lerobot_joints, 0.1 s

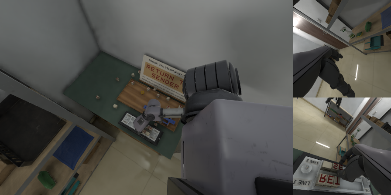R joints -34 10 110 45 -53 -62, 218 -220 856, 1 5 -100, 65 76 5, 5, tips 14 33 124, 22 61 125, 5 45 63, -12 43 56, -28 40 51. L joints -34 4 123 146 57 -149, 277 280 932, -1 34 -94, -92 -37 -12, 96, tips 15 12 123, 26 -105 124, 5 -106 125, -16 -106 122, -40 -102 103. Torso joints 661. Base. Head -83 66. Camera 167 -59 1751, 5 -41 -91, -99 -12 0
{"right_j1.pos": -34.3, "right_j2.pos": 9.7, "right_j3.pos": 110.4, "right_j4.pos": 44.6, "right_j5.pos": -52.9, "right_j6.pos": -61.8, "right_grip.pos": 5, "right_thumb_x.pos": 14.4, "right_thumb_y.pos": 33.2, "right_thumb_z.pos": 124.0, "right_index_x.pos": 21.7, "right_index_y.pos": 61.3, "right_index_z.pos": 125.1, "right_middle_x.pos": 5.0, "right_middle_y.pos": 44.6, "right_middle_z.pos": 63.0, "right_ring_x.pos": -11.8, "right_ring_y.pos": 43.1, "right_ring_z.pos": 55.7, "right_little_x.pos": -27.6, "right_little_y.pos": 39.6, "right_little_z.pos": 51.2, "left_j1.pos": -34.4, "left_j2.pos": 4.5, "left_j3.pos": 123.1, "left_j4.pos": 145.9, "left_j5.pos": 57.2, "left_j6.pos": -149.0, "left_grip.pos": 100, "left_thumb_x.pos": 15.1, "left_thumb_y.pos": 12.0, "left_thumb_z.pos": 123.1, "left_index_x.pos": 25.9, "left_index_y.pos": -105.4, "left_index_z.pos": 124.4, "left_middle_x.pos": 5.0, "left_middle_y.pos": -106.2, "left_middle_z.pos": 125.3, "left_ring_x.pos": -16.1, "left_ring_y.pos": -106.2, "left_ring_z.pos": 121.7, "left_little_x.pos": -39.7, "left_little_y.pos": -102.0, "left_little_z.pos": 103.2, "t1.pos": 661.0, "forward.pos": 0.0, "left.pos": 0.0, "turn_left.pos": 0.0, "pan.pos": -83.2, "tilt.pos": 65.9}

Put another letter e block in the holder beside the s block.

{"right_j1.pos": -34.3, "right_j2.pos": 9.4, "right_j3.pos": 110.5, "right_j4.pos": 44.4, "right_j5.pos": -53.0, "right_j6.pos": -61.8, "right_grip.pos": 3, "right_thumb_x.pos": 14.4, "right_thumb_y.pos": 32.2, "right_thumb_z.pos": 124.0, "right_index_x.pos": 21.7, "right_index_y.pos": 62.3, "right_index_z.pos": 125.1, "right_middle_x.pos": 5.0, "right_middle_y.pos": 44.7, "right_middle_z.pos": 63.0, "right_ring_x.pos": -11.6, "right_ring_y.pos": 43.2, "right_ring_z.pos": 55.7, "right_little_x.pos": -27.6, "right_little_y.pos": 38.6, "right_little_z.pos": 51.2, "left_j1.pos": -34.4, "left_j2.pos": 4.6, "left_j3.pos": 123.2, "left_j4.pos": 146.0, "left_j5.pos": 57.2, "left_j6.pos": -149.0, "left_grip.pos": 100, "left_thumb_x.pos": 15.0, "left_thumb_y.pos": 12.0, "left_thumb_z.pos": 123.1, "left_index_x.pos": 25.9, "left_index_y.pos": -105.4, "left_index_z.pos": 124.4, "left_middle_x.pos": 5.0, "left_middle_y.pos": -106.2, "left_middle_z.pos": 125.3, "left_ring_x.pos": -16.1, "left_ring_y.pos": -106.4, "left_ring_z.pos": 121.7, "left_little_x.pos": -39.7, "left_little_y.pos": -102.0, "left_little_z.pos": 103.2, "t1.pos": 660.9, "forward.pos": -0.1, "left.pos": -0.1, "turn_left.pos": 0.0, "pan.pos": -83.2, "tilt.pos": 65.9}
